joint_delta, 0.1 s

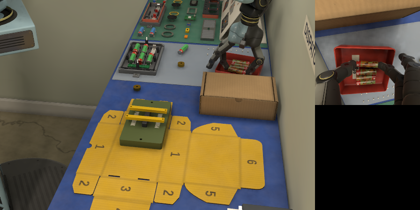R joints 47 76 58 70 -58 70 -124, 829 -245 855, -8 8 -99, -70 70 11, 59, tips 0 -43 176, 30 95 176, 0 39 178, -30 94 176. Torso joints 552. Base. Camera 18 -1348 1610, 34 75 -57, 91 -41 0

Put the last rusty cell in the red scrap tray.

R499501499499501500499485t500510499i500500500m500486497r500500500 B500500500
